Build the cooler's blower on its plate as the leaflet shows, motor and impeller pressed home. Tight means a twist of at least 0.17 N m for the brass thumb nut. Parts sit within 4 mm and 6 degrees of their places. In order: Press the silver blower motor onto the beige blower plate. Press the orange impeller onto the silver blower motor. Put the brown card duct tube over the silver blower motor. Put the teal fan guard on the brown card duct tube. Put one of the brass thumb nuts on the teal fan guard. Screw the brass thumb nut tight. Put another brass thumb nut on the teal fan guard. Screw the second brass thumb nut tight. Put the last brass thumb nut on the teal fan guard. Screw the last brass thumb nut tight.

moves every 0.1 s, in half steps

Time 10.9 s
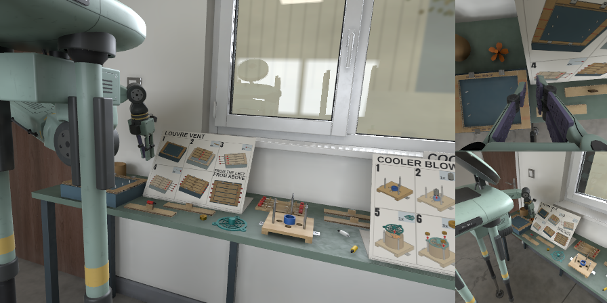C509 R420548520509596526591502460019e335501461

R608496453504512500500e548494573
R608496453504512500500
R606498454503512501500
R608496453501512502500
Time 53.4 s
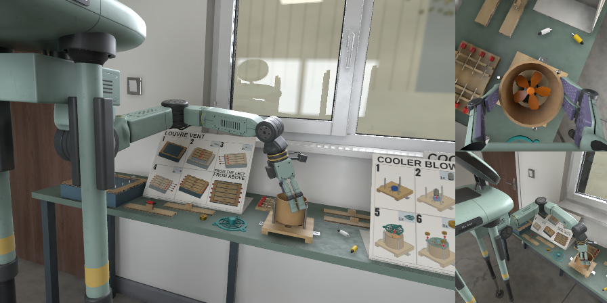C509 R554569459537593504509500400098e451505499

R500524500
R500514500
hold
hold
R500502500500500500516
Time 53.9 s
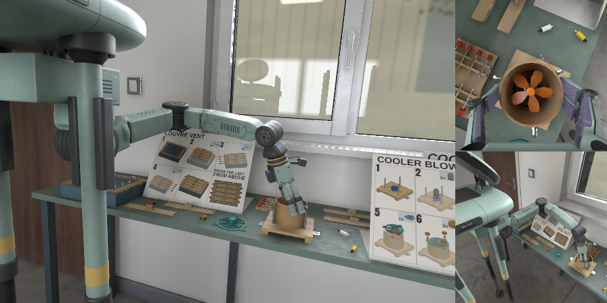C509 R554572459537593504509500400098e452507499

hold
hold
hold
hold
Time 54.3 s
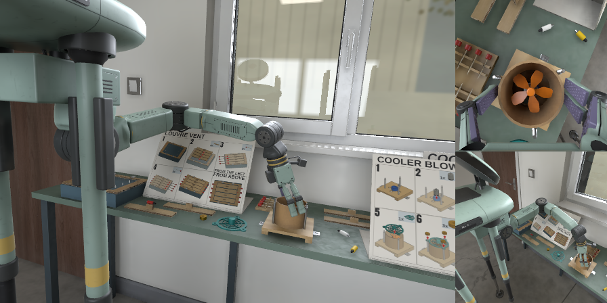C509 R554572459537593504509500400114e452507499

hold
R500496500
R500476500
R498452501
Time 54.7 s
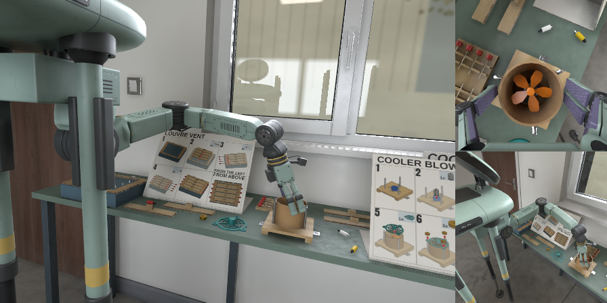C509 R554570459537593504509500400114e452506499

R496426501
R486412501500498500460
R451434502501494502460
R417470503503488503460
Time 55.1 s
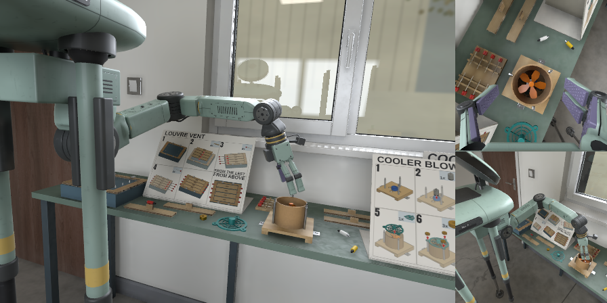C509 R549554459537593504511500401108e447497499

R400508503504484505460
R398530504504482505460
R398544504500482506460e435502519
R398546504498484505460e432512518
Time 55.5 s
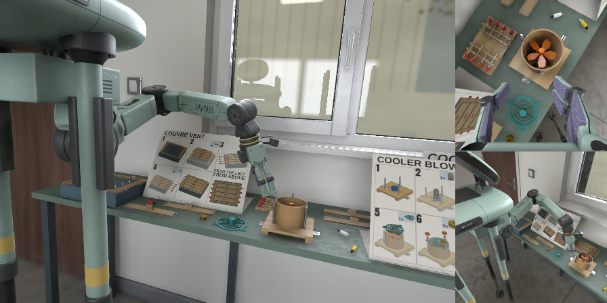C509 R528558460534593511524503403074e432494503

R396548503495484504468
R400550503493484505500
R419546502493488505500
R438540501
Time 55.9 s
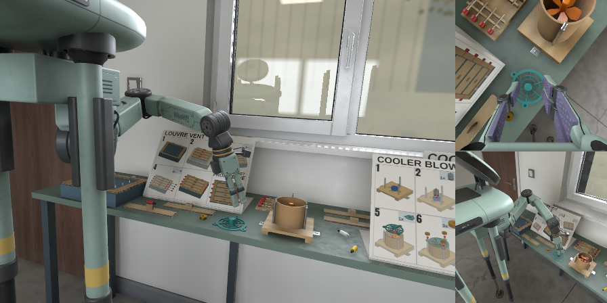C509 R507568460531595511534500406042e416497506

R464534501
R486526501
R496518501
R500510500500498500500
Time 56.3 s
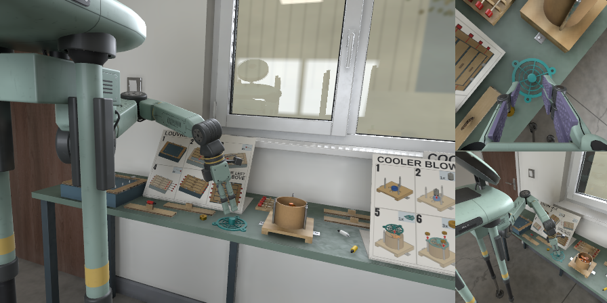C509 R502574461530595511535500406042e412500507

R502504499
hold
hold
R507516502
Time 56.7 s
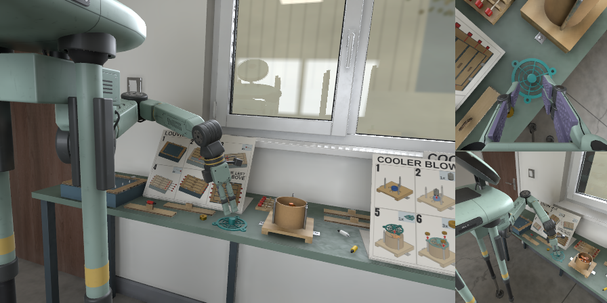C509 R502575461530595511535500406042e412500507

R514532503
R516538502
R514534503
R510526503
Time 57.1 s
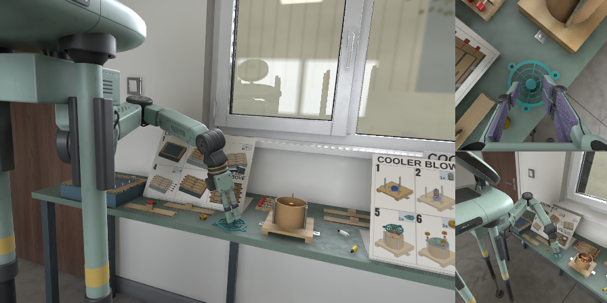C509 R505582461530595511535500406042e417504508

R505518502
hold
hold
hold
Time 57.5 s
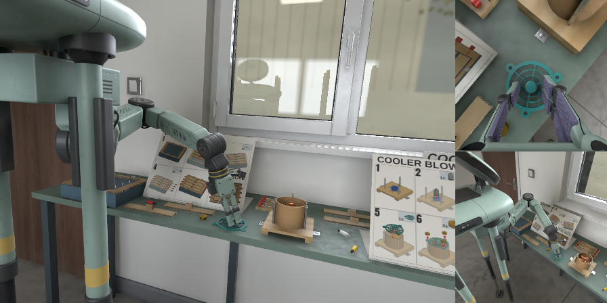C509 R506584461530595511535500406042e417506508

R502500499500500500470
hold
hold
hold
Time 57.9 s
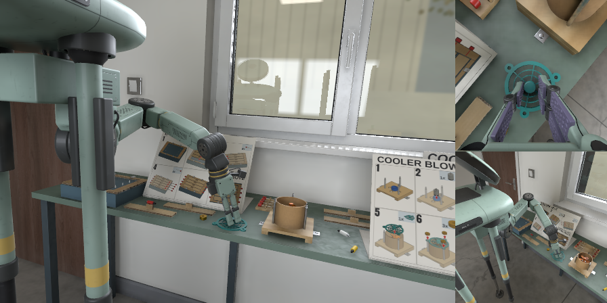C509 R506584461530595511535500406022e418506508

hold
hold
hold
hold
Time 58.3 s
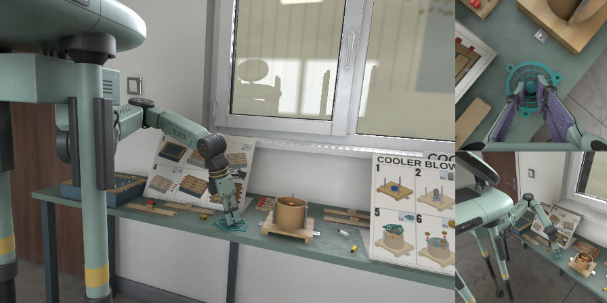C509 R506584461530595511535500406020e418506508

R500488500
R500466500
R500438500
R501414502
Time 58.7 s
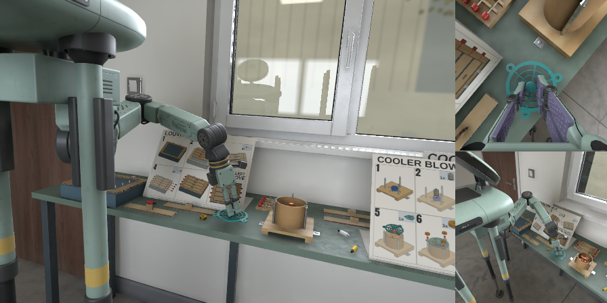C509 R506575461530595511535500406020e416502507

R504400500
R513392499500500500500
R538406498
R573434495500498500500e572506497
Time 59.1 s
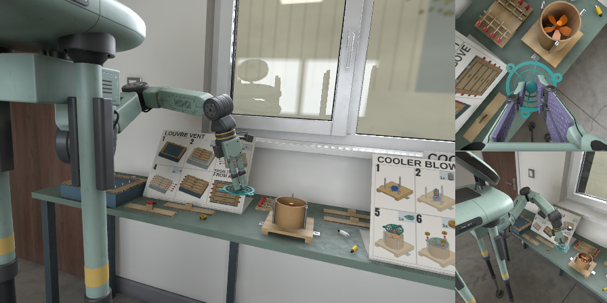C509 R512553461530595511535500407020e416492504

R600464493e600522497
R611488493
R615500491
R612506490
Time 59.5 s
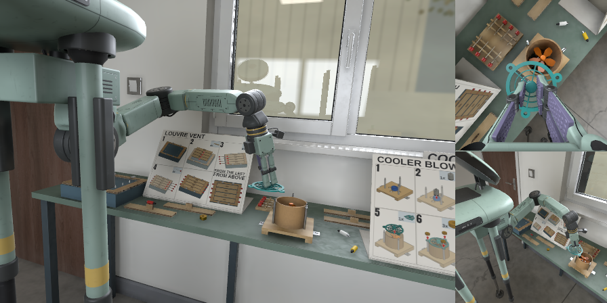C509 R536551459529595511536500407020e439495501

R600512493502500499500
R582516496
R559518496
R532520498
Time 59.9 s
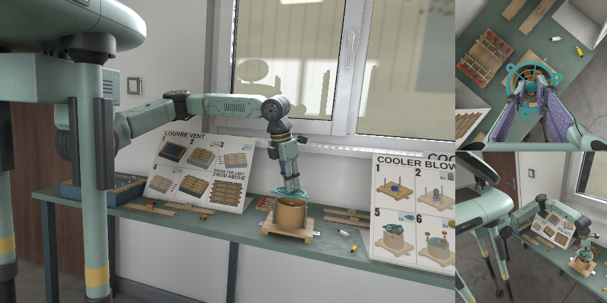C509 R552554458529595512536500407020e454497495

R513518499
R504514499
R500508500
hold
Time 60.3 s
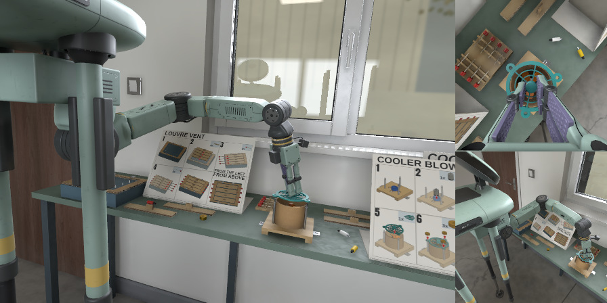C509 R553556458529595512536500407020e455498495

hold
hold
R500508500500496500500
R501516502499494498500
R500518500
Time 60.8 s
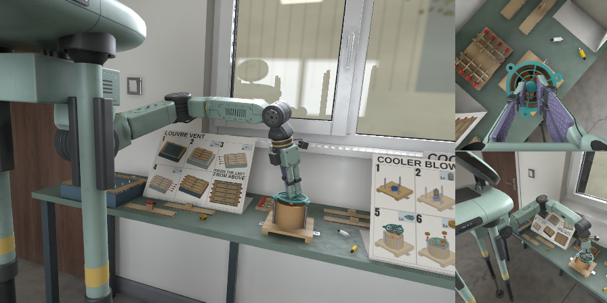C509 R553558458530595512538500408020e456499495

R498518501
R500514500
R500510500
hold
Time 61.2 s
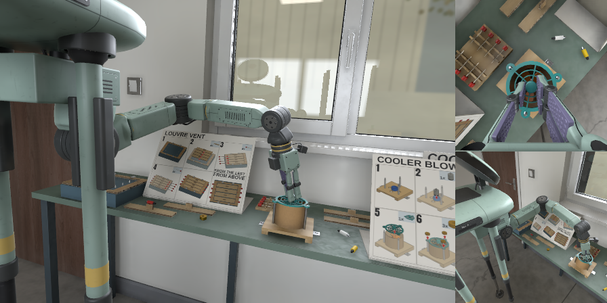C509 R553561458530595512539500408020e455500495

hold
R500504500501500502516
hold
hold
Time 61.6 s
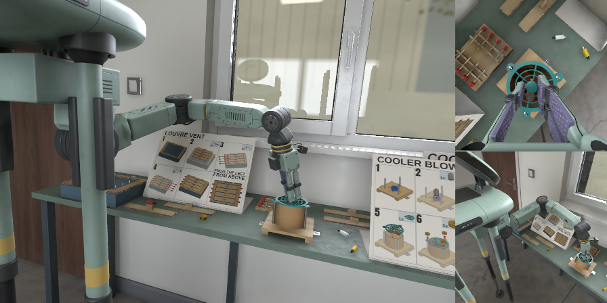C509 R552561459529595513539500408027e456500495

hold
hold
hold
R498488501
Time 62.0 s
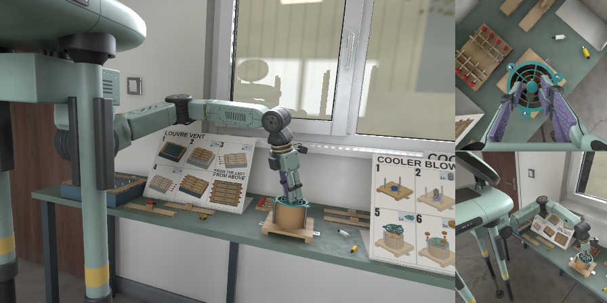C509 R552561458529595512539500408035e456500495

R494466500
R472452505497494499506
R438456507495488498500
R411478514494480496500
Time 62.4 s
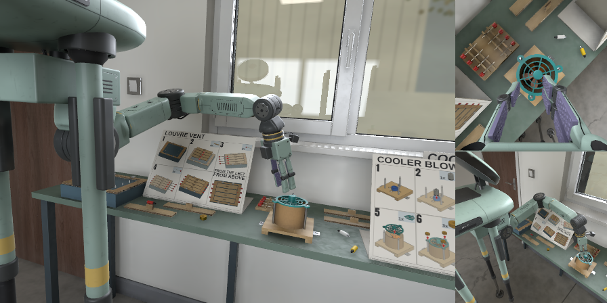C509 R543553460530595512544497410042e449496497

R400504514493472492500
R396522513491468493500e404510534
R397530513490468495500
R396534513488468503500
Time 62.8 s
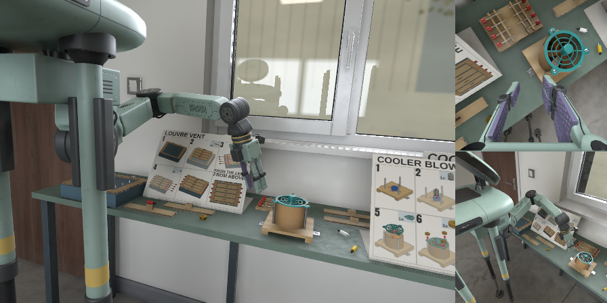C509 R521557462532594513563489423042e428496504

R399530512487468510500
R401530511484468515500
R407530511484470519500
R408532513485472523500
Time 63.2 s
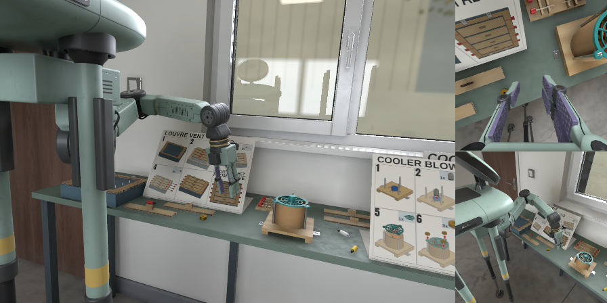C509 R500564465519598509580490441042e412498506

R407534511488472524500
R418540509490478519500
R433546509494486511500
R455544507498492505500
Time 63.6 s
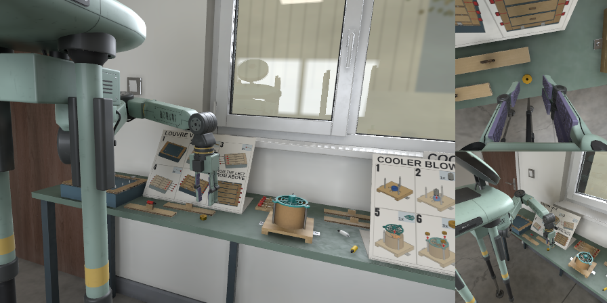C509 R483573467507600504588496454042e400501506

R477536502
R494524500
R498514501
R501508502
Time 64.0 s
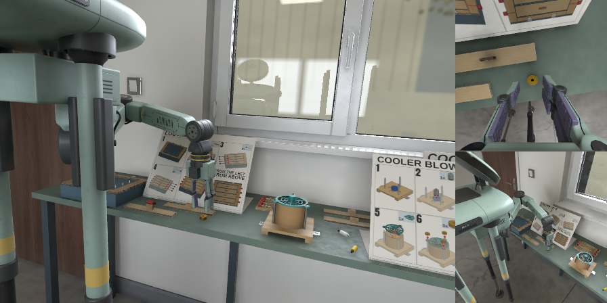C509 R482577467507600505589496454042e398503506

hold
hold
hold
R504512500496498506500
R507526502493494509500
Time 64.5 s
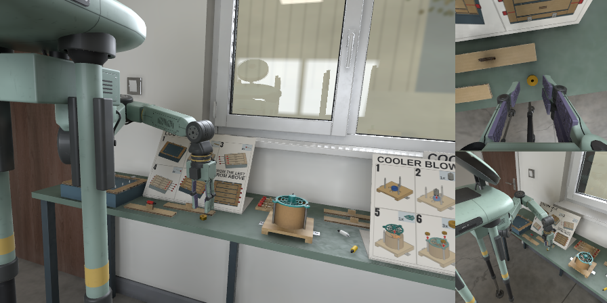C509 R482578467506600504589496454042e400504507

R508534503493494509500
R505532502496496506500
R503526501497498503500
R500518500498498501473
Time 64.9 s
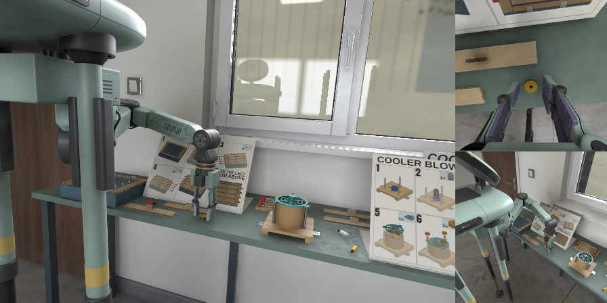C509 R483585468500600500591500458042e404507508

hold
hold
R500500500
hold
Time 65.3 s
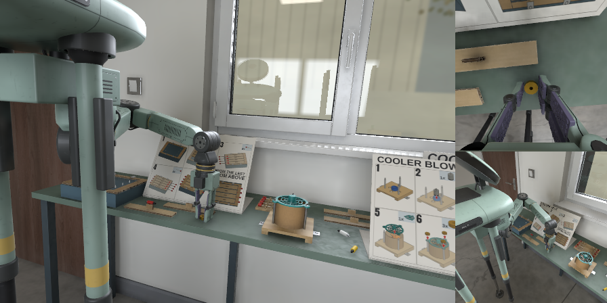C509 R483586468500600499591500458023e404508508

hold
hold
hold
R502496499500500500490
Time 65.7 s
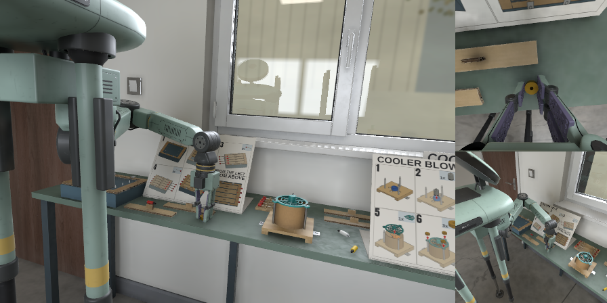C509 R483586468500600499591500458022e404508508

R508474499e506496500
R518452497502496499500
R539440491504480494500
R561436487504464488500
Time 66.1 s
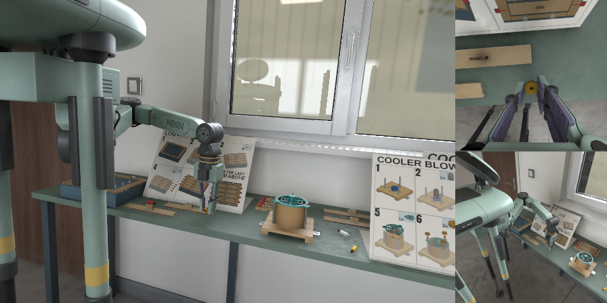C509 R488577467502600501593498464022e407504508

R577442487503454481500
R580454486504450477500
R588458483501444480500
R590458482497442486500
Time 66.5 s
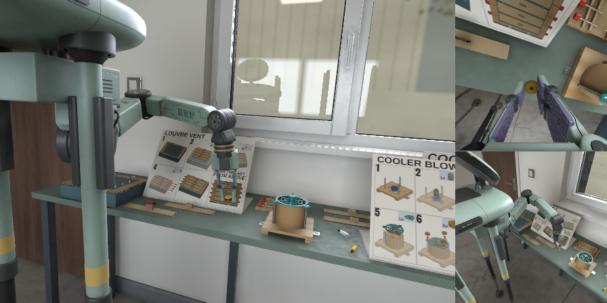C509 R505566463514599506599486501022e419497506

R586460483492444497500
R585460481488442507500
R583464482487444516500
R583468482488450518500
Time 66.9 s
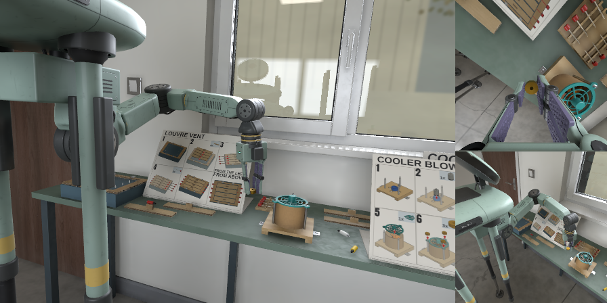C509 R524558460507600503590492543022e440492500

R581478483491460514500
R577490483497472508500
R551508488499486503500
R522522496e518520497
